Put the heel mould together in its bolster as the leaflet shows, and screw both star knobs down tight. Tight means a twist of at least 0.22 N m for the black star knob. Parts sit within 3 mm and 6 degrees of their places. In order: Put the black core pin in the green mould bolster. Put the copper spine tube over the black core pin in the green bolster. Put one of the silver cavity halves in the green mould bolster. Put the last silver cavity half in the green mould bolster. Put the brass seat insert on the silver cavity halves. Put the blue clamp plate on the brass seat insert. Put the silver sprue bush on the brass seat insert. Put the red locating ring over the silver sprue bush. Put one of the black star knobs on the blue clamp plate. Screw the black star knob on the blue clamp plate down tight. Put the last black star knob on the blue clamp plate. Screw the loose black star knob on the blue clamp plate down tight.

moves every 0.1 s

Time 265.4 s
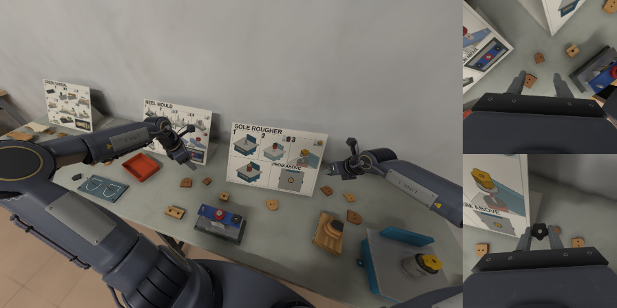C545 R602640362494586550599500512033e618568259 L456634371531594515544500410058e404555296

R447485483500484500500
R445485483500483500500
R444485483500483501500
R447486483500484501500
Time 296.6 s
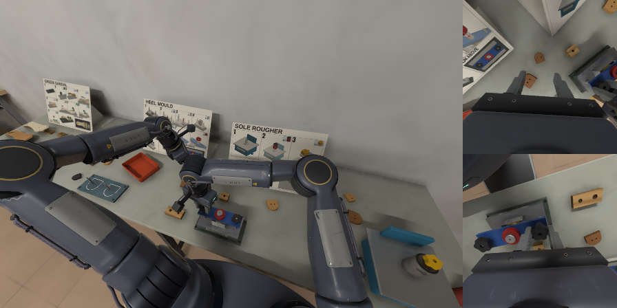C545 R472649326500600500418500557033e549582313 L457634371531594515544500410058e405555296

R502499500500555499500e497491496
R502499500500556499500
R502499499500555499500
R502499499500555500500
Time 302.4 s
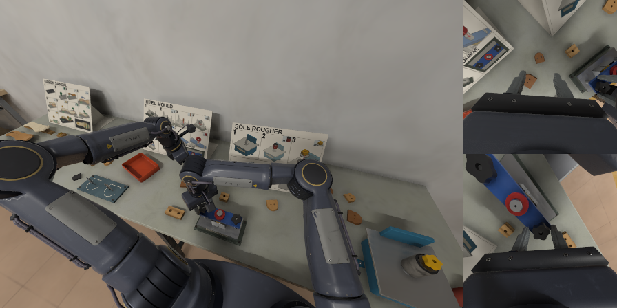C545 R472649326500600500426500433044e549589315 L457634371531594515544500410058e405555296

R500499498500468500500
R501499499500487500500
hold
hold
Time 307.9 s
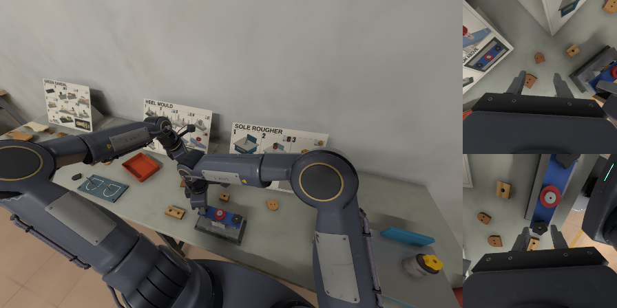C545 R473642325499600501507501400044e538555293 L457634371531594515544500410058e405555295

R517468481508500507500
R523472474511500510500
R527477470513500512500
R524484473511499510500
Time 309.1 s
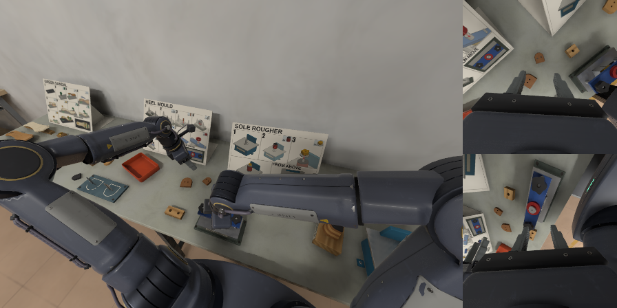C545 R485629311480595523505524403044e561537269 L457634371531594515544500410058e405555296

hold
hold
hold
hold
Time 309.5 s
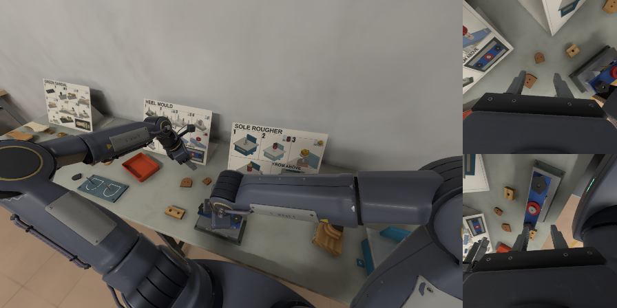C545 R485629311480595523505524403044e561537269 L457634371531594515544500410058e405555296

done
